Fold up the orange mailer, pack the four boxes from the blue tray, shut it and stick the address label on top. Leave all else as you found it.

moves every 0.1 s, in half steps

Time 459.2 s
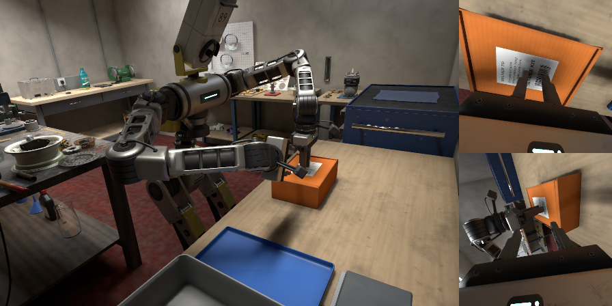C522 R536585439549541577478591466060e437560395 L555605469500600500447500415028e561525536

L517416526e498456541
L526420546500500500512
R500500500 L533428554
L535430557502500501516
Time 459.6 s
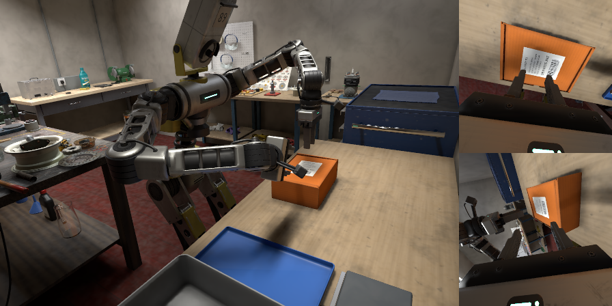C522 R536585439549541577478591465060e437560395 L561588478500600500447500415053e561517547

L535430557
L531436554500500500524
L519460533
L507486511
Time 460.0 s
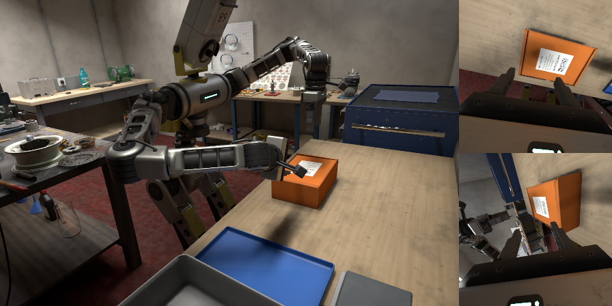C522 R536585439549541577478591465060e436560395 L566577487500600499447499415080e561514559

hold
hold
hold
hold
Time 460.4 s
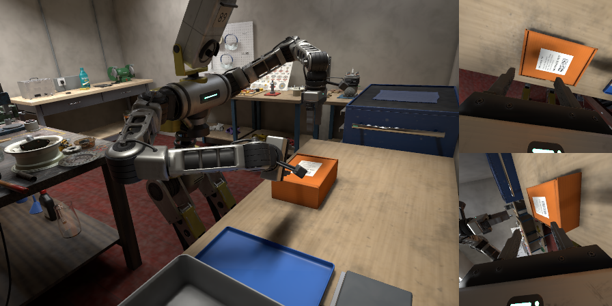C522 R536585439549541577478591465060e436560395 L567577487500600500447500415080e561513559

hold
hold
hold
hold
